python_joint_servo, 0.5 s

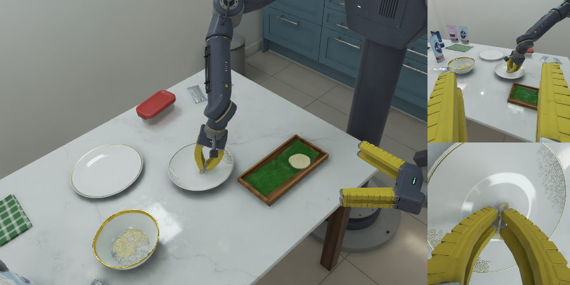R joints 83 12 -123 65 -120 61 0, 749 -127 32, 30 -11 -95, 71 -64 30, 5. L joints 36 58 -32 84 -53 67 -92, 646 354 332, 39 -92 -7, -91 -40 13, 110. Camera 1169 663 986, -37 -62 -69, -80 59 -10
right.servo_j([1.454, 0.217, -2.150, 1.134, -2.090, 1.062, -0.002])
right.gripper.move(0.005)
left.servo_j([0.636, 1.014, -0.555, 1.459, -0.923, 1.169, -1.599])
left.gripper.move(0.110)

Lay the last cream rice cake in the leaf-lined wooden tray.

right.servo_j([1.419, 0.228, -2.094, 1.046, -1.967, 1.053, -0.159])
right.gripper.move(0.007)
